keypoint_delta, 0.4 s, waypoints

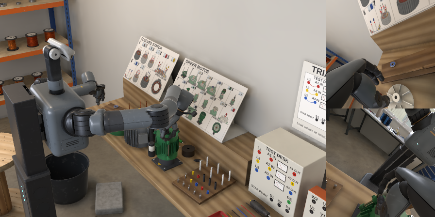R 27 1106 1701, -1 100 0, -86 -1 -51, 0, tips 17 35 108, 25 55 110, 6 45 64, -14 42 57. L -387 1172 2235, 0 100 0, -21 0 -98, 36, tips 17 -20 123, 26 -73 125, 6 -73 125, -13 -40 67. Base. Camera 1292, 0 48 88, 100 0 0

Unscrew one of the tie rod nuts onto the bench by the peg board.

R499501503506499501497499499t500496500i500502500m500500501r500500501 L500501501501499504499499495t500500500i500501500m500500500r500500500 B500500501
